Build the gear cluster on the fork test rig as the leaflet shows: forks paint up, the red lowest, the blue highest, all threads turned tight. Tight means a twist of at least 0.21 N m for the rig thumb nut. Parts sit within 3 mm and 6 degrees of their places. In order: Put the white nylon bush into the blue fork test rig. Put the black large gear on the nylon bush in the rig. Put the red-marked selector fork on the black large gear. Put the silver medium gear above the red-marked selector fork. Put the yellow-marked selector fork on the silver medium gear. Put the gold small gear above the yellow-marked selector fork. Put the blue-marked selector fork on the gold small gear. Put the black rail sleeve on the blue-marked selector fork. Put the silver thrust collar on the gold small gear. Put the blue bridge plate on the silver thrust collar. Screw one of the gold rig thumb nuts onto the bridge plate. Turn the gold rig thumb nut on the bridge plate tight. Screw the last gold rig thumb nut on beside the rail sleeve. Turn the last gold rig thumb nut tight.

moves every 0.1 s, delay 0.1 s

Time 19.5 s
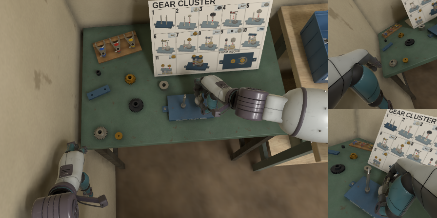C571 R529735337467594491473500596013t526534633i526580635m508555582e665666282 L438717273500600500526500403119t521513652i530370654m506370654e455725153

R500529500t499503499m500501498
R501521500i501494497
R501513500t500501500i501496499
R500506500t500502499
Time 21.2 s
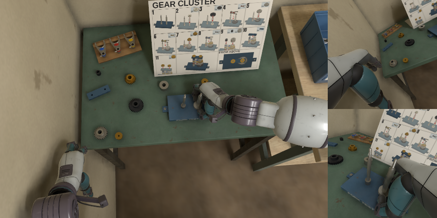C571 R529746337467594491473499596018t525531633i526584635m508556581e663672280 L438717273500600500526500403119t521513652i530370654m506370654e455725154

R500458500t499501500i500501500m500499509e505478508
R499452500m500500506e505477508
R499452500t500501500e504478508
R494457501499498500500m500500502
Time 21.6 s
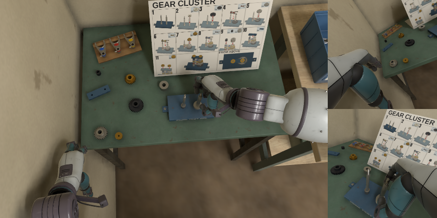C571 R529729337467594492473499596022t524529633i525588635m508554591e665664282 L438717273500600500526500403119t521513652i530370654m506370654e455725154

R485465500499494500500
R471484499499488500500
R458504499499482500500e468496517
R449520499499478500500e459501518
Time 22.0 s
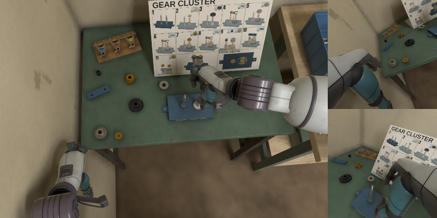C571 R523715337467594489465499594022t524529633i525588635m508554593e662658286 L438717273500600500526500403119t521513652i530370654m506370654e455725154

R446524500500477501500e454503517
R447525499500478501500e450503514
R448524498500478501500
R448524498500478501500
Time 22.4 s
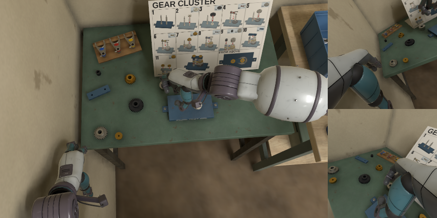C571 R502725336473594478437501578022t524529633i525588635m508554593e643659294 L438717274500600500526500403119t521513652i530370654m506370654e455725154

R448526498499478501500
R454523498500481501500
R465516499500486501500
R480510499500492501500
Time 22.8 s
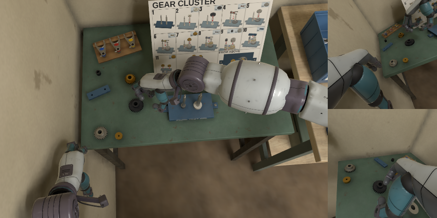C571 R481734335481593469416501555022t524529633i525588635m508554593e619663296 L438717273500600500526500403119t521513652i530370654m506370654e455725154

R492504499
Re499498501
hold
hold
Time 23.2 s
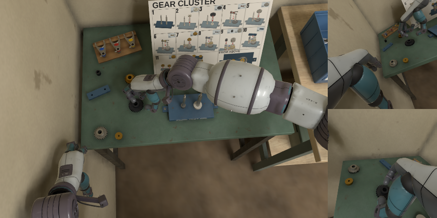C571 R476737334483593468413501549022t524529633i525588635m508554593e611665295 L438717273500600500526500403119t521513652i530370654m506370654e455725154

hold
hold
R494504504
R489510508501500500500t500502499i500498499m500500499
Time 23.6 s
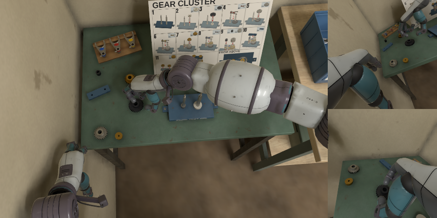C571 R476737334483593468413500549022t524529633i525588635m508554593e612665296 L438717273500600500526500403119t521513652i530370654m506370654e455725154

R486515509t500501500i500499500m500501500
R488516508501501500500t500502500i500498500m500500499
R492516505t500500501i500500501m500500501
R497515502
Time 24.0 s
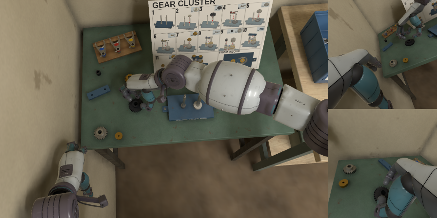C571 R471742338483593469413500549020t524530633i525586635m508555592e604668294 L438717273500600500526500403119t521513652i530370654m506370654e455725154

R500512500t500499500
R501508500
hold
hold
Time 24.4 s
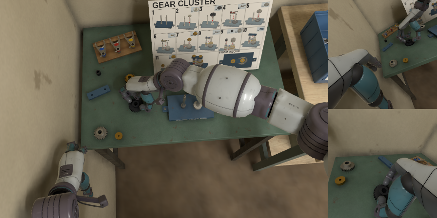C571 R471747338482593469413500549020t524530633i525586636m508554593e602670293 L438717273500600500526500403119t521513652i530370654m506370654e455725154

hold
hold
Rt500502500i500498500
Rt500505500i501495500
Ri501495500
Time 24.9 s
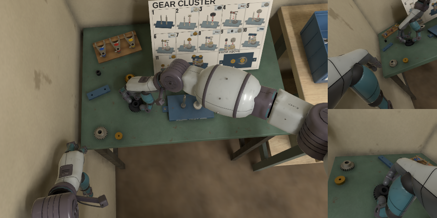C571 R471747338482594469413500549019t524530633i525585636m508554593e602670292 L438717273500600500526500403119t521513652i530370654m506370654e455725154

Ri501495500
Rt500502500i501495500
Ri500495500
Ri499500500
Rt500504498i500495497m500500498
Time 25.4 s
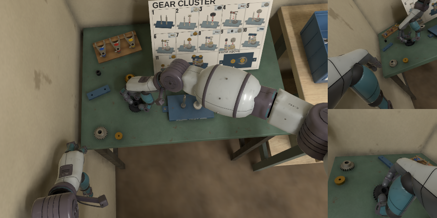C571 R471747338482594469413500549011t524534634i526579636m508554593e602670292 L438717273500600500526500403119t521513652i530370654m506370654e455725154

Rt501510495i502489494m500499496
Rt501515493i503484492
Rm500500496
R500498501t501515494i503484493m500500496
R499496501t501514495i503485494m500500496
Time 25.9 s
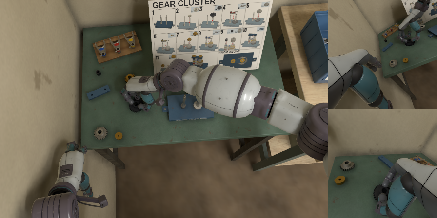C571 R471748338482594469413500549009t524536632i526578635m509554589e602670292 L438717273500600500526500403119t521513652i530370654m506370654e455725154

R499492501t501509497i502489496m500500496
R499490500t501506498i501492497m500500496
R500489500i501492496m500500496
R501489499t501508497i502491495m500500496
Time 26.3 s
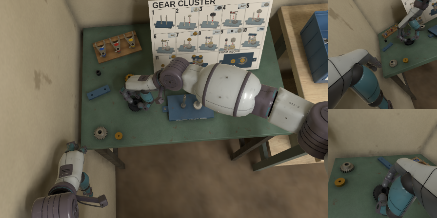C571 R470745339482594469413500550009t524536633i526577636m509554584e602669293 L438717274500600500526500403119t521513652i530370654m506370654e455725154

R501490500t501510496i502489495m500501497e503492504
R500493501t501512495i502488494
Rt501514494i502486493m500502499
R500500499t501515494i502485492
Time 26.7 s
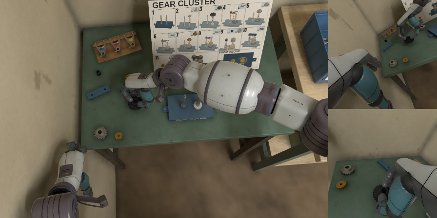C571 R470741339482594470413500550009t525536633i527577636m509555579e603667294 L438717273500600500526500403119t521513652i530370654m506370654e455725154

Ri503484492
hold
R501497500
R506487500
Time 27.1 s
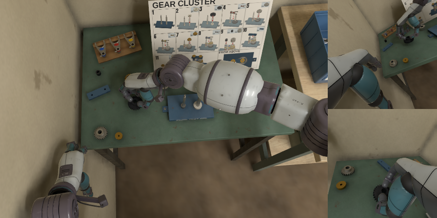C571 R470741339482594469413500549010t524536633i526577636m509556579e603667294 L438717273500600500526500403119t521513652i530370654m506370654e455725154

R514474500500502500500
R527465500500503500500
R538463499500504500500e548478509
R545464498500505500500e553477506
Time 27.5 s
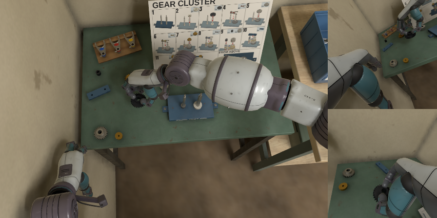C571 R476732338482594470414500551010t524536633i526577636m509556579e612662297 L438717274501600500526500403119t521513652i530370654m506370654e455725154

R546464498499505500500e553478503
R546465499499505500500e551480499
R548469499499505500500e550482496
R551474499499505500500e551484492
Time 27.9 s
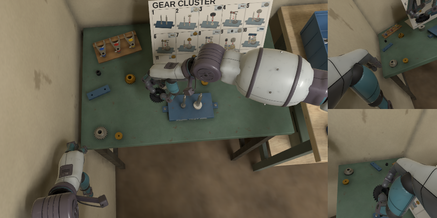C571 R495718338479594472418499558010t524536633i526577636m509556579e634653298 L438717273501600500526500403119t521513652i530370654m506370654e455725153

R553479499499506500500e551486489
R555487498499506499500e551489486
R553492498499506499500e548491484
R543497499499504500500e537494485
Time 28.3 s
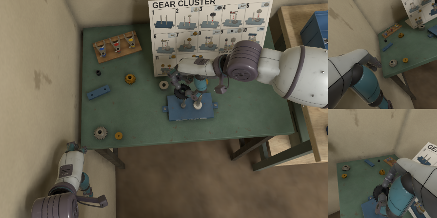C571 R516709337477594474424499565010t524536633i526577636m509556579e656647293 L438717273501600500526500403119t521513652i530370654m506370654e455725153

R530500500499503500500
R515501500
hold
hold
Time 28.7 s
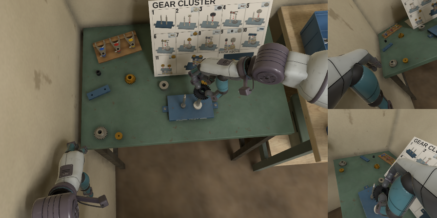C571 R530709337475594475427499569010t524536633i526577636m509556579e667646288 L438717273500600500526500403119t521513652i530370654m506370654e455725153

hold
R500505501
R500511502
R500516502
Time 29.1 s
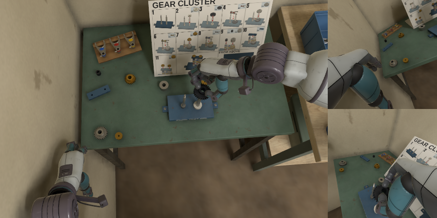C571 R529709337476594475427500568010t524536633i526577636m509556579e667646288 L438717273500600500526500403119t521513652i530370654m506370654e455725154

R499516502
R499516501
R500516500
R501522499
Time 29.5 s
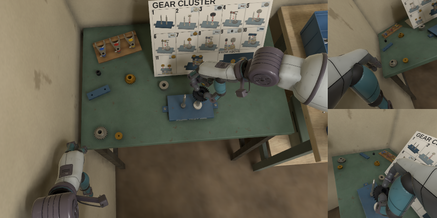C571 R529716338476594474427500568010t524536633i526577636m509556579e666649288 L438717273500600500526500403119t521513652i530370654m506370654e455725154

R500529499e496511498
R500536500e494513498
R500538500e494515498
R501536500e494516497
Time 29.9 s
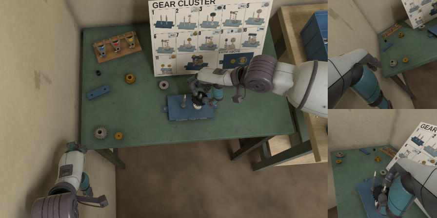C571 R529728338476594474427500568010t524536633i526577636m509556579e664654287 L438717273500600500526500403119t521513652i530370654m506370654e455725154

R501530500e495514498
R500518500e496508498
R500511500e498505499
hold
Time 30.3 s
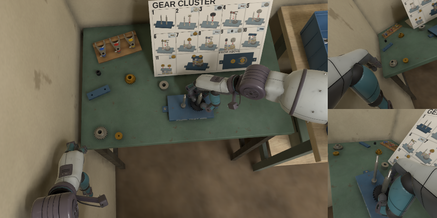C571 R529741337476594474427500568010t524536633i526577636m509556579e662660286 L438717273500600500526500403119t521513652i530370654m506370654e455725153

hold
R501502500
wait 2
Li499500500m500508500
Li496500500m500532494
